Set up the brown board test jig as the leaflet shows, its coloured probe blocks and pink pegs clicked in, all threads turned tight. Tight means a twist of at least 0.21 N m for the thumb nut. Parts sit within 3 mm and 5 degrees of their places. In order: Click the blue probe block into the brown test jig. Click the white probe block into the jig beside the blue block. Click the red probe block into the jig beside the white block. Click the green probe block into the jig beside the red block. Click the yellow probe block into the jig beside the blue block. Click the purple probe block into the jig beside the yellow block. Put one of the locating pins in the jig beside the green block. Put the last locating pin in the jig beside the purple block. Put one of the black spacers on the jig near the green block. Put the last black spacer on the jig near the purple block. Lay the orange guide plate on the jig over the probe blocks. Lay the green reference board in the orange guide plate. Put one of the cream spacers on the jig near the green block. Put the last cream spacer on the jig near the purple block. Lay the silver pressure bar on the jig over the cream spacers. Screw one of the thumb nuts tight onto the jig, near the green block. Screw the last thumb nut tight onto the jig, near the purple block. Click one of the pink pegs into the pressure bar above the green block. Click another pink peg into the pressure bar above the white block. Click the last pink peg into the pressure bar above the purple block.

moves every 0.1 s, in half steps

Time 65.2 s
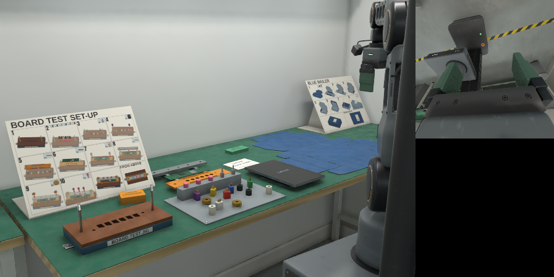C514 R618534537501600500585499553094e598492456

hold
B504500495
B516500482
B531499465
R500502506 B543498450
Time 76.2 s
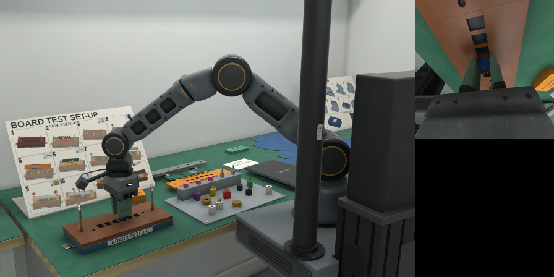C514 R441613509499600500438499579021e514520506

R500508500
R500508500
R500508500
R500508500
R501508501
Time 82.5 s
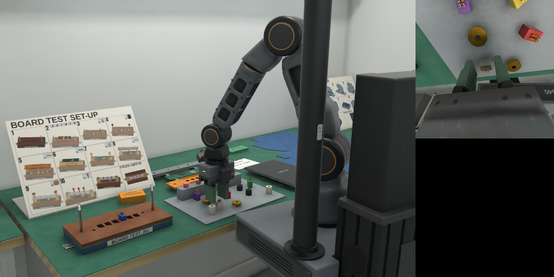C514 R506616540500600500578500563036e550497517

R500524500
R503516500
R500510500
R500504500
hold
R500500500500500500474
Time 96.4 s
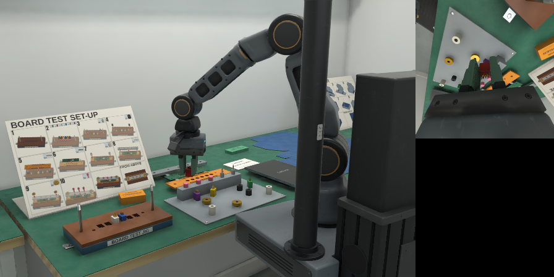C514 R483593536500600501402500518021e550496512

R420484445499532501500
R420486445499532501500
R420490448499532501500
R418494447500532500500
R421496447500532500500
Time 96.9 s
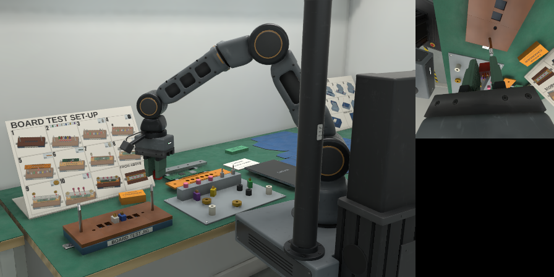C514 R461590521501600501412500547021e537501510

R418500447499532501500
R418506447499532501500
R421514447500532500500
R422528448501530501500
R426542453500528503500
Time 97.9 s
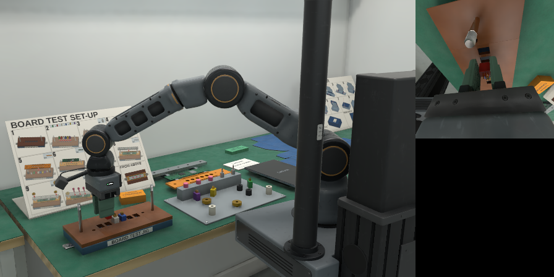C514 R431610501499600500438499578021e509526502

R500522500500500500500
R501510501
R501504501
hold
hold
R500500500
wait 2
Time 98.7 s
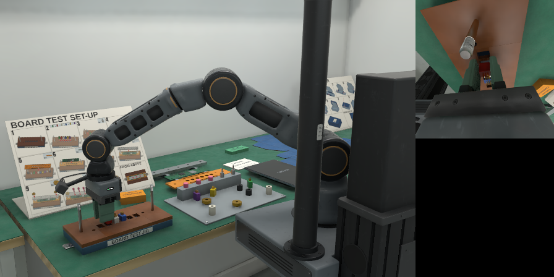C514 R431612501500600501438499578021e508528502

R500502500
R501506501
R501508501
R500508500
R500508500
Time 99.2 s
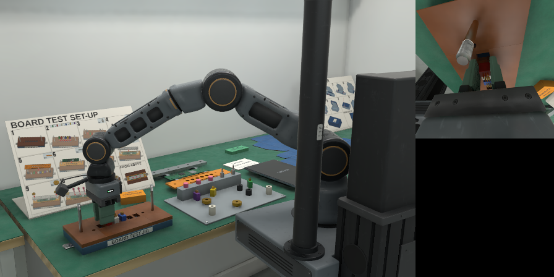C514 R431614501500600500438499578021e508528502

R500508500
R500508500
R500508500
R500508500
R501510501
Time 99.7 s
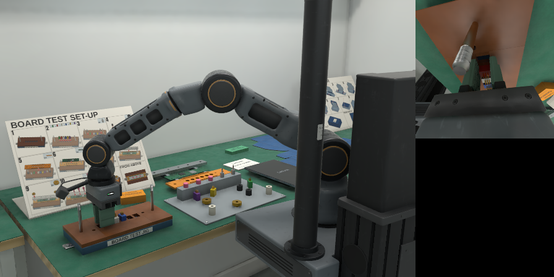C514 R431615501499600501438499578021e508529502

R501514501
R501518501
R501520501
R500524500
R500524500
R500502500
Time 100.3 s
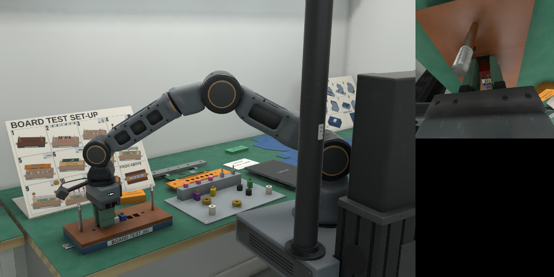C514 R431615501500600501438499578021e507530502

hold
hold
hold
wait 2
R501498501
R501496501
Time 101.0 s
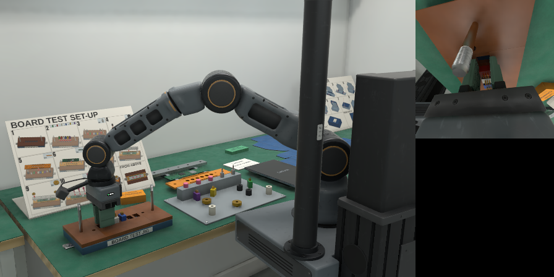C514 R431615501500600500438499578021e508529502

hold
hold
hold
R500500500
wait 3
R500498500500500500510
R501496501500500500508
hold
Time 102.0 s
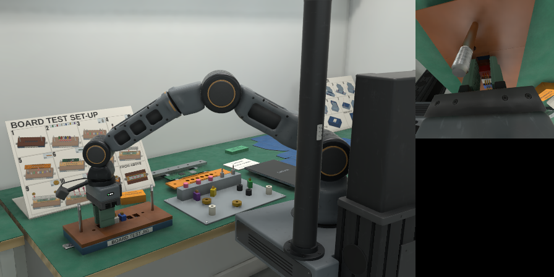C514 R431615501500600500438499578026e508529502

hold
hold
R500500500
hold
hold
R500482500
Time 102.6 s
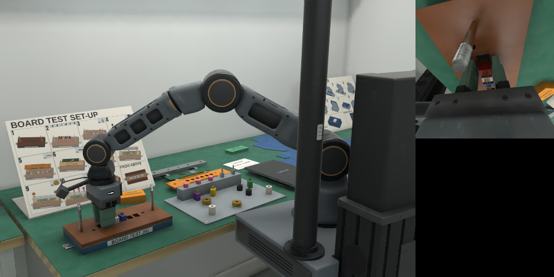C514 R431615501500600501438499578029e508529502

R503460500
R512436508500502500500
R524424519500504500500
R547434538500506500500
R568452552500508500500
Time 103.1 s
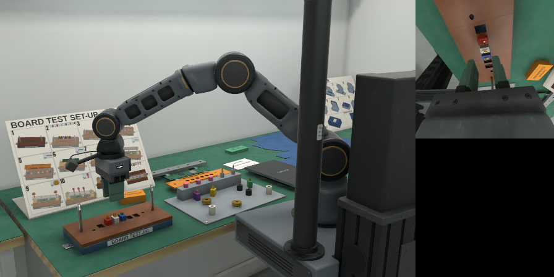C514 R439598507499600501441499581029e516518504

R580468563499510499500
R584482565500510497500
R584492565501510499500
R585496566500512500507
R586500568500512500500
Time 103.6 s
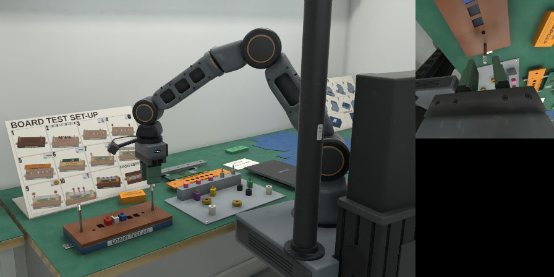C514 R462594525499600500449499586029e533504510

R584504568501510499500
R584506565500510497500
R584508565500510497500
R585510566500512500500
R585510566500512500500
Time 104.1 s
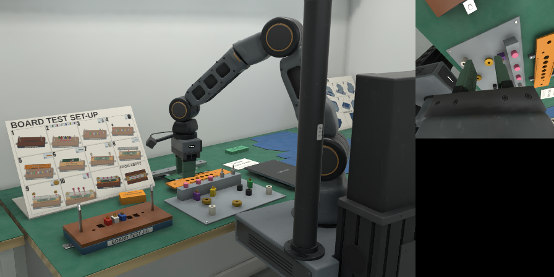C514 R485596543499600500459500591036e547498515

R584510568501510499500
R582512566501510499500
R584514565501510499500
R582516566501512499500
R584516568501512499500
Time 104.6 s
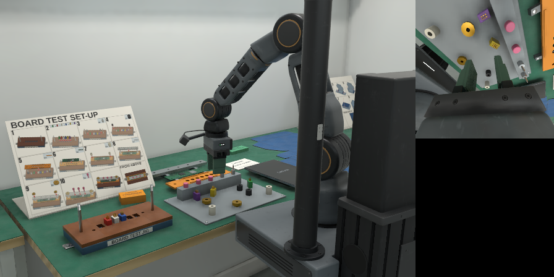C514 R508600561500600500468500595036e556495518

R584518568501510499500
R585520566500510500500
R581522565500510500500
R578526562501510499500
R573530558501510499500
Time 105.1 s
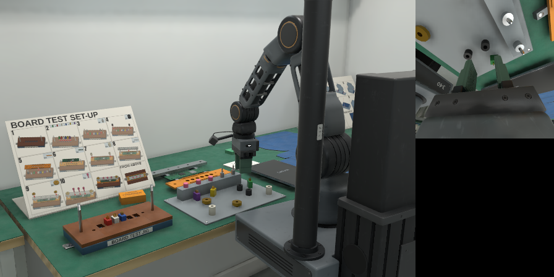C514 R530606578499600500477500597036e561496526

R555534545501508499500
R535534531
R516522515
R505510506
R500504500
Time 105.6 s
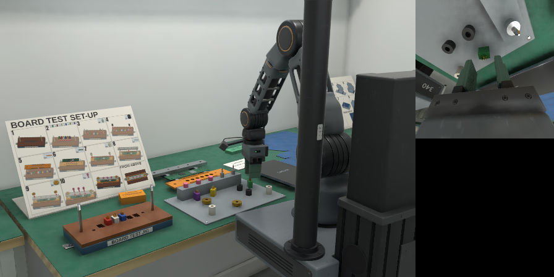C514 R537612583500600501480499598036e561499533

hold
hold
hold
R499514501499504499500
R499526501499506499500
R499530501
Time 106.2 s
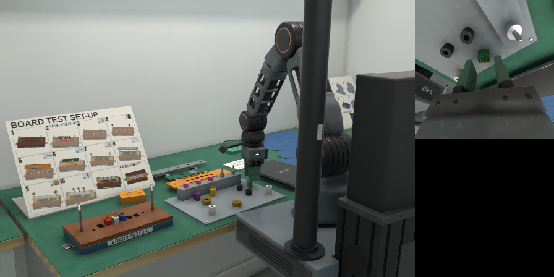C514 R537615584501600500482500598036e560500535

R500524500
R500518500
R500510500
hold
hold
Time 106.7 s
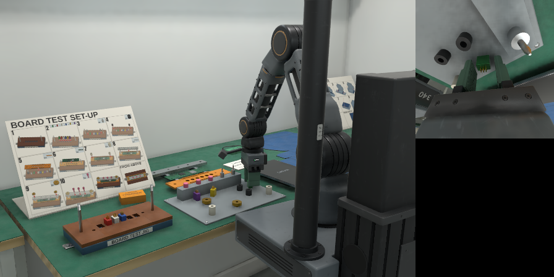C514 R537619584501600500482500598036e558502538

R500500500500500500474
hold
R500502500
hold
hold
hold
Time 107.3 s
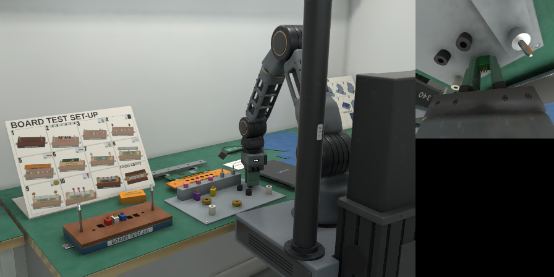C514 R537619584501600500482500598021e558502538

hold
hold
R500488500
R499472499
R486452493500506500500
R470438487500516500500
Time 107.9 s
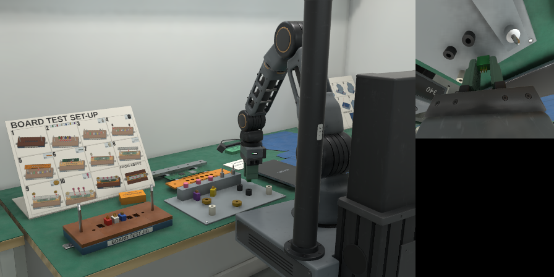C514 R535612583501600500486500599021e560500534

R449440476500528500500
R434454465500536500500
R425466460500542500500
R422474457499544501500
R422478454499546501500
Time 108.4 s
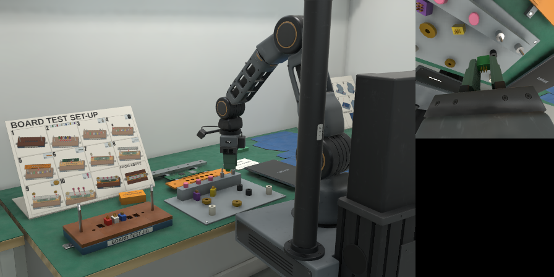C514 R516601572501600500523499597021e558496524

R425482451499548501500
R424486450500548500500
R424488450500548500500
R425490451499548501500
R427490450499548501500
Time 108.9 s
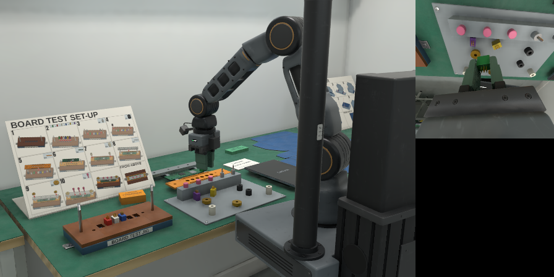C514 R495597559501600500564499577021e552497520

R427492447499548501500
R427494444500548500500
R427494447500548500500
R428494446499550501500
R428496446499550501500
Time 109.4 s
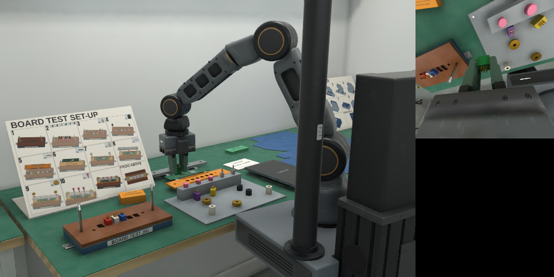C514 R475595544501600500592499540021e542500517

R430498445500550500500
R430500445500550500500
R431500443500550503500
R431500443500550503500
R430502442500550500500
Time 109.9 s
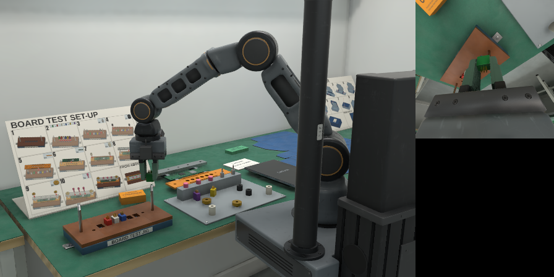C514 R456594528500600500600500493021e531506513

R433504442500550500500
R434506441500550500500
R436508439499550501500
R437512441499550501500
R440518441501550501500
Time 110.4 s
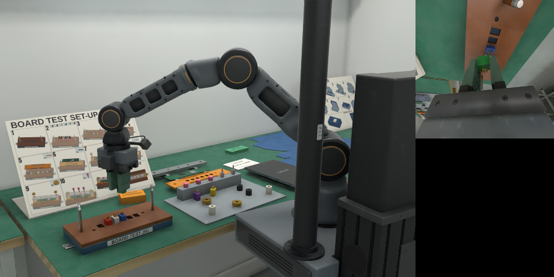C514 R438597511500600500585500448021e518516508

R441528440501550501500
R448540444500546500500
R459552451499540501500
R475552466500526503500
R490546485500512500500
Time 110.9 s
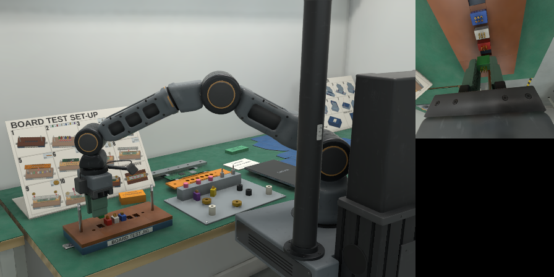C514 R427608499500600500563500422021e507530501

R497532497500504500500
R500518500
R501506499
hold
R500502500
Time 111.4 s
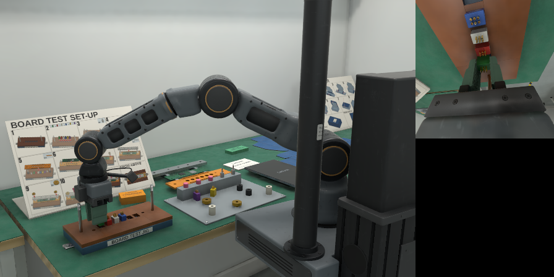C514 R427612498500600500562500421021e506532501

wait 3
R501502499
R503506497
R501508499
R500506500
R500506500
